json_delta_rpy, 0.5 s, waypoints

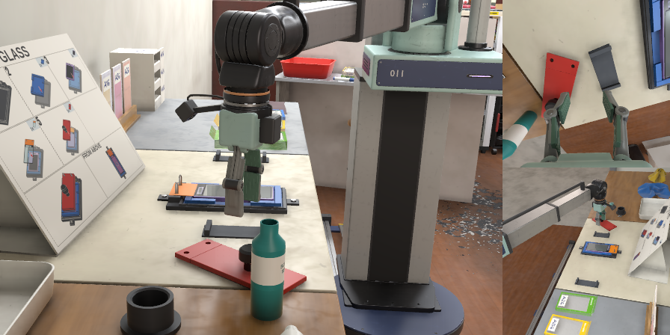R 895 -394 73, 0 -1 -100, -96 30 0, 56. Camera 1732 -333 381, -95 -6 -29, -7 100 2

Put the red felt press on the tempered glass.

{"arm": {"position": {"x": 85.1, "y": 16.2, "z": -8.8}, "rotation": {"roll": 0.0, "pitch": 0.2, "yaw": -8.3}}}
